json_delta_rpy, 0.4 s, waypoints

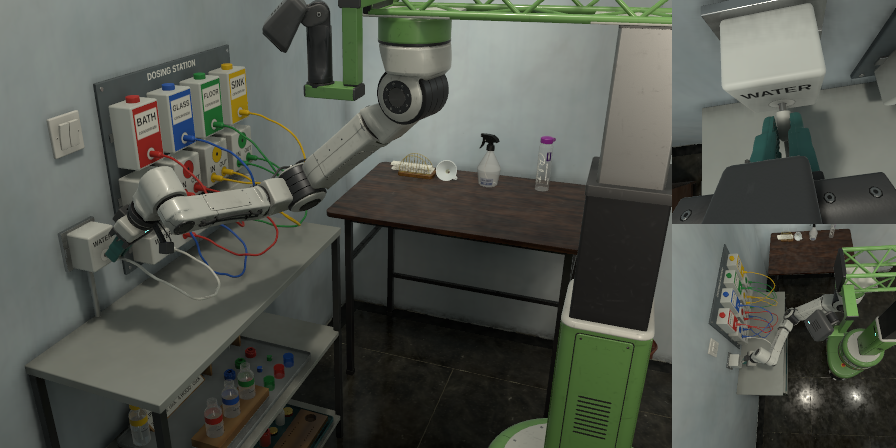R 925 249 190, 66 1 -75, 2 -100 1, 14. Base. Camera -61 1290 842, 37 -84 -40, -92 -39 -2

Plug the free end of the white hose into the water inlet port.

{"arm": {"position": {"x": 23.7, "y": -1.1, "z": 0.1}, "rotation": {"roll": 0.5, "pitch": -1.9, "yaw": 0.0}, "grip": 0.00}, "base": {"forward": 0.3, "left": 0.0, "turn_left": 0.0}}
